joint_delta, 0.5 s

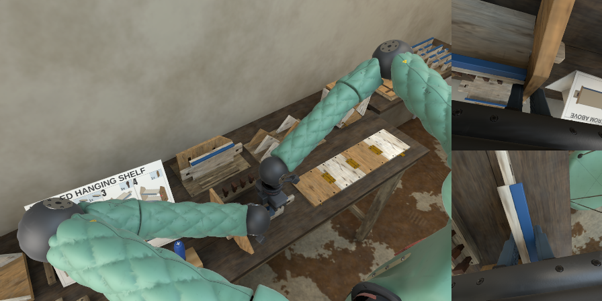R joints 93 30 -119 123 76 -66 6, 559 -31 91, 0 -1 -100, -100 1 0, 25. L joints 94 35 -130 134 -156 77 -61, 605 101 104, 64 -1 -76, 1 100 -1, 12. Torso joints 780. Base. Camera 97 416 1045, 59 -36 -72, -54 -84 -3

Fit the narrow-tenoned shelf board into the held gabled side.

R499496502497501499501513 L500500500501499501500488 B500500500
